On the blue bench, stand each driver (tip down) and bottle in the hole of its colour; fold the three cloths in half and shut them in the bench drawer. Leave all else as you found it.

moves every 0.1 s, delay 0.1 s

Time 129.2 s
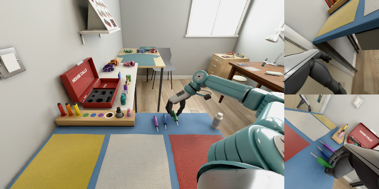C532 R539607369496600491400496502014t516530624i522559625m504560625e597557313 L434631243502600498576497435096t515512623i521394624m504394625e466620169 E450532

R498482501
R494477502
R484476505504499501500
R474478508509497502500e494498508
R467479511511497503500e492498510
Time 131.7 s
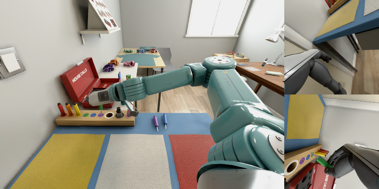C532 R447574354464551578408493461014t516531624i522559625m505560625e557539342 L434631243502600498576497435096t515512623i521394624m504394625e466620169 E450532

R471511509518495505500
R472512510518495504500
R474512510517495504500
R478511509512497503500
R482512509506498501500
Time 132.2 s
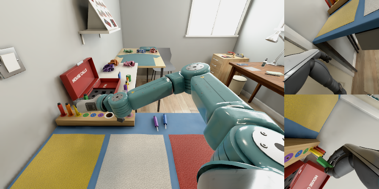C532 R431579359453522586412500452014t516531624i522559625m505560625e542546345 L434631243502600498576497435096t515512623i521394624m504394625e466620169 E450532

R485511509
R487510509
R490509507
R493506505e493500500
R496504502
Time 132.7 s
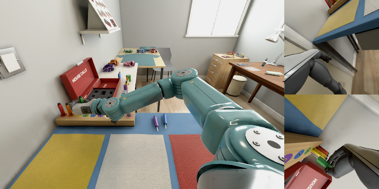C532 R423584363452517586413502451014t516531624i522559625m505560625e535551345 L434631243502600498576497435096t515512623i521394624m504394625e466620169 E450532

R499501501
hold
hold
hold
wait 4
Rt502514496i499491497m500494497
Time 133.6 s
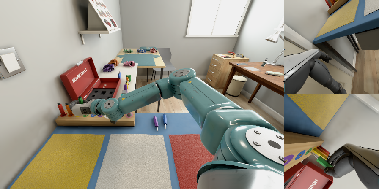C532 R422585364452517586413502451014t516531624i522559625m505560625e534550345 L434631243502600498576497435096t515512623i521394624m504394625e466620169 E450532

hold
R500502501
R501503501
R501503500
R500503500
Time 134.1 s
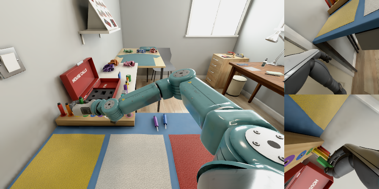C532 R423586364452517586413502451014t517531625i522559625m504559625e534551345 L434631243502600498576497435096t515512623i521394624m504394625e466620169 E450532

R500503500
R500504500
R500503500
R500503500
R500502500
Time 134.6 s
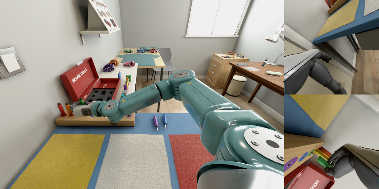C532 R423588364452517586413502451014t517531625i522559625m504559625e534552345 L434631243502600498576497435096t515512623i521394624m504394625e466620169 E450532

R500502500
hold
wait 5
Rt500514496m500495498
hold
R500501500
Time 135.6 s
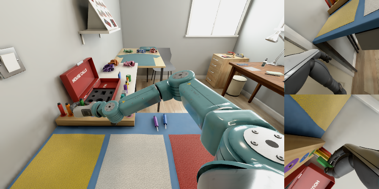C532 R423588364452517586413502451014t517531625i522559625m504559625e534552345 L434631243502600498576497435096t515512623i521394624m504394625e466620169 E450532

R500502500
R500504500
R500505500
R500506500
R500506500
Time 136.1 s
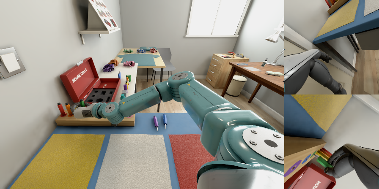C532 R423590364452517586413502451014t516531624i522559625m504560625e534553345 L434631243502600498576497435096t515512623i521394624m504394625e466620169 E450532

R500507500
R500507499
R500506499
R500505500
R500505500
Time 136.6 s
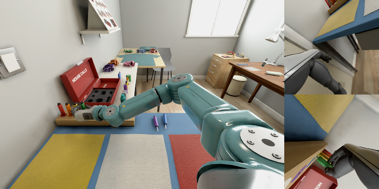C532 R423593364452517586413502451014t516531624i522559625m504560625e533555344 L434631243502600498576497435096t515512623i521394624m504394625e466620169 E450532

hold
hold
hold
R501500501t500509497i499494498m500497498
R502500502t500502500i500499500m500499500
Rt500499500i500501500m500501500
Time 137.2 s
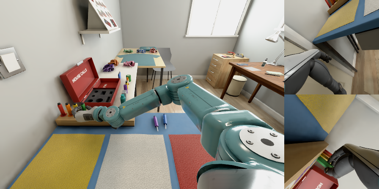C532 R423594364452517586413502451015t516530625i521560625m504560625e534556344 L434631243502600498576497435096t515512623i521394624m504394625e466620169 E450532

Rt500499500i500501500m500502500
Rt500498500i500502500m500502500
Rt500498500i500503500m500503500
Rt500496500i500507500m500506500
Rt499497500
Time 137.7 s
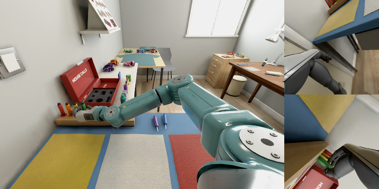C532 R423594364452517586413502451020t516528625i521563626m504563625e534556344 L434631243502600498576497435096t515512623i521394624m504394625e466620169 E450532

Rt499499500i500504500
hold
hold
R503499496t500507500i500494500m500495500
R506497491t500502500i500498500m500499500
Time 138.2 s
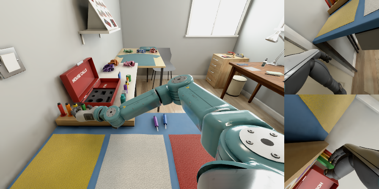C532 R423594364452517586413502451027t515526625i521568626m504567625e534556344 L434631243502600498576497435096t515512623i521394624m504394625e466620169 E450532

R509494487
R512491485499501500500t500498500i500502500m500502500
R516485486495502499500t500498500i500502500m500502500e513486501
R521479490489503498500i500501500m500501500e518479501
R525471494485505498500e524474500
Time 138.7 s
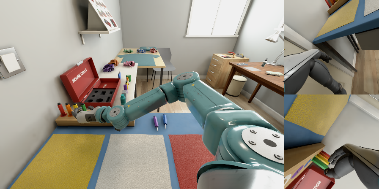C532 R431588357454524585412499453025t515527625i521567626m504567625e540551345 L433631243502600498576497435096t515512623i521394624m504394625e466620169 E450532

R527469497483506497500t500501500i500499500m500499500
R529468499483506496500
R531471500482506496500
R535480503482506497500
R538489506482506497500
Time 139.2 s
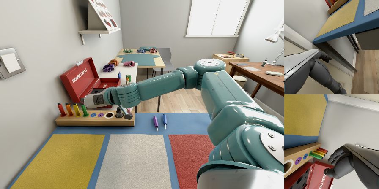C532 R445575356464550579408492463023t515528625i521566626m504566625e553541343 L433631243502600498576497435096t515512623i521394624m504394625e466620169 E450532

R541496509482506497500
R543500511481506496500m500499500
R544503512481506496500
R544503512482506497500
R544503512482506497500
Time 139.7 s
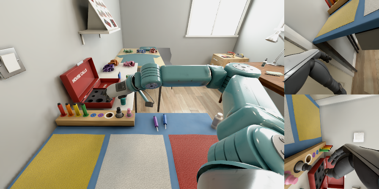C532 R468575360475575562404487476023t515528625i521566626m504566625e573542335 L433631243502600498576497435096t515512623i521394624m504394625e466620169 E450532

R544503512482506496500
R544503512482505496500
R544503512482505497500
R544503512481506496500e514511486
R544504512481506496500e511511489
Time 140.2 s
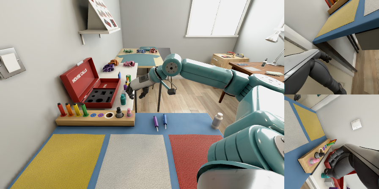C532 R492577365484592536401487490023t515528625i521566626m504565625e587548326 L433631243502600498576497435096t515512623i521394624m504394625e466620169 E450532

R542507511482506496500
R541512509483506496500
R538520506485505496500
R535529503487504497500
R532535501488504497500
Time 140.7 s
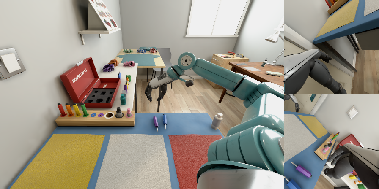C532 R514584369492599508400491503023t515528625i521566626m504565625e592553320 L433631243502600498576497435096t515512623i521394624m504394625e466620169 E450532

R530536500489504497500e507508490
R525536500491503498500e505509492
R519533500493502499500
R511526500
R504518500499501499500
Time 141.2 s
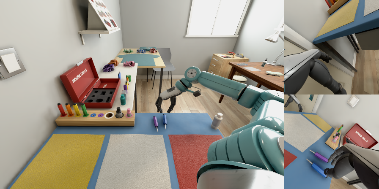C532 R527602368494600492401495510023t515528625i521566626m504565625e595557316 L433631243502600498576497435096t515512623i521394624m504394625e466620169 E450532

R500509500
hold
hold
hold
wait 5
R500507500
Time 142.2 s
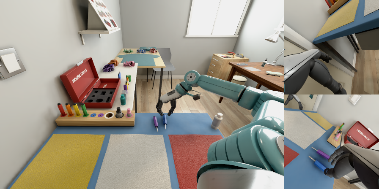C532 R527606368495600492401496510023t515528625i521566626m504565625e595557315 L433631243502600498576497435096t515512623i521394624m504394625e466620169 E450532

R500513500
R500515500
R500514500
R500511500
R500507500
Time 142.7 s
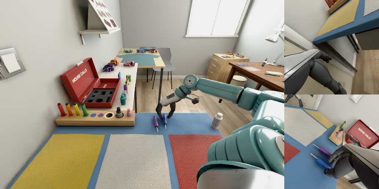C532 R527611368495600492401496510023t515528625i521566626m504565625e595557316 L433631243502600498576497435096t515512623i521394624m504394625e466620169 E450532

R500505500
R500503500
hold
Rt500500499
R500503500
hold
Rt499501500
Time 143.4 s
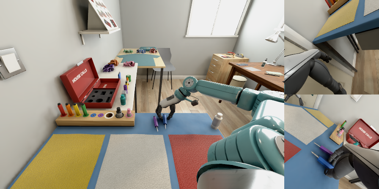C532 R527613368495600492401496510023t515528624i521566626m504565625e595556316 L433631243502600498576497435096t515512623i521394624m504394625e466620169 E450532

Rt500503500i500494499m500495500
hold
Rt500504500i500495500m500495500
Ri500496500m500495500
Rt500505500i500501500m500495500
Rt500501500i500499500m500499500
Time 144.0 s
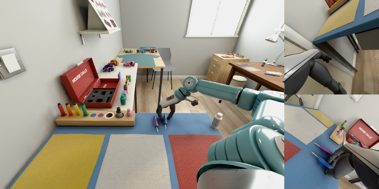C532 R527613368495600492401496510017t515528624i522560625m504560625e595556316 L433631243502600498576497435096t515512623i521394624m504394625e466620169 E450532

Rt500506498i499497499m500499499
Rt501512497i499493498m500498498
Rt501515496i499492497m500496498
hold
hold
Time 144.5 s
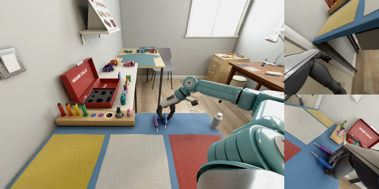C532 R527613368495600492401496510015t516529624i521559625m504559625e595556316 L433631243502600498576497435096t515512623i521394624m504394625e466620169 E450532

hold
R499501500
R499499500i500493498
R499496500
R500494500
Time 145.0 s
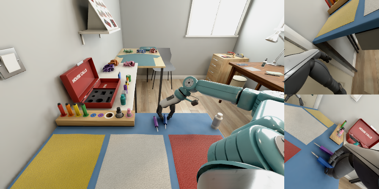C532 R527613368495600492401496510014t515530624i521559625m504559625e595556316 L433631243502600498576497435096t515512623i521394624m504394625e466620168 E450532

R500493500
R500492500
R500491500
R500491500
hold
